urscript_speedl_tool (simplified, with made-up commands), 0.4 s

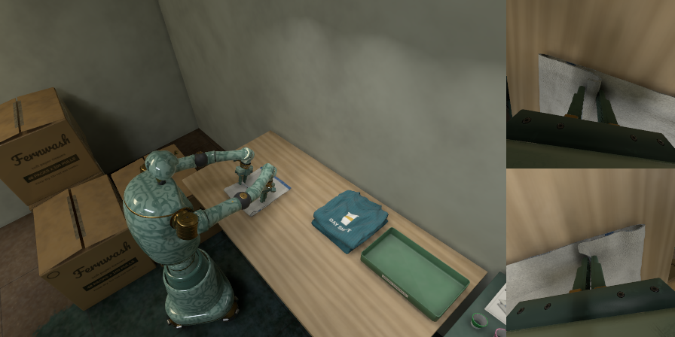R -146 1402 1247, -30 93 -23, -73 -38 -58, 4. L -277 1401 1419, -30 93 -23, 73 38 57, 22. Base. Camera 1428, -10 67 74, 99 14 0

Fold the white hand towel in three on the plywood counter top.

right: speedl(in_tool([0.002, -0.016, -0.016, 0.08, 0.00, 0.01]), a=5)
right: rq_move(217)
left: speedl(in_tool([0.000, 0.015, -0.015, -0.08, 0.00, 0.00]), a=5)
left: rq_move(204)
set_base([0.000, 0.000, 0.000])
